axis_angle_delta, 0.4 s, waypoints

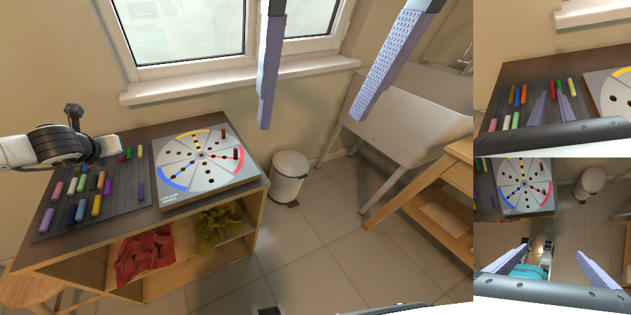R 343 -147 324, 0 0 -100, 0 -100 0, 128. L 612 318 58, 68 16 -71, 23 -97 0, 24. Base. Camera 150 -12 451, 70 -10 -71, -15 -99 0

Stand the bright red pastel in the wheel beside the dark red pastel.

left position: -1.6 -0.3 -1.6; rotation: -0.23 0.97 -0.01 23.5
base: 0.0 0.0 0.0
